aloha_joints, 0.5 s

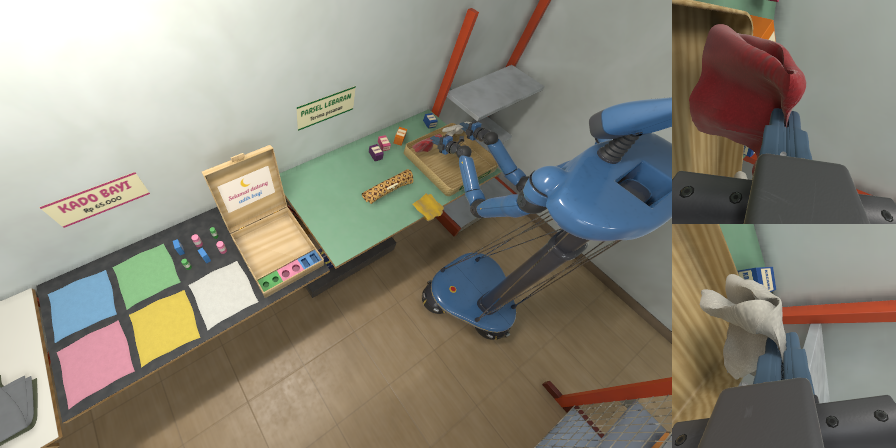R joints -4 19 97 -15 -46 -75, 742 -213 1024, 94 -13 -33, 33 -5 94, 6. L joints -22 24 89 -29 -48 118, 743 28 1025, 94 0 -33, 33 -1 94, 3. Torso joints 662. Base. Camera -117 1347 2323, 43 -33 -84, -55 -83 5
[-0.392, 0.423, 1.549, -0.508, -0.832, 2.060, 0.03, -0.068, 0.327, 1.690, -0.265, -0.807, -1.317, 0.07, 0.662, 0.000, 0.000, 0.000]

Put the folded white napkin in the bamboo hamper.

[-0.375, 0.468, 1.311, -0.679, -0.595, 2.261, 0.05, -0.066, 0.364, 1.469, -0.369, -0.555, -1.201, 0.02, 0.662, 0.000, 0.000, 0.000]
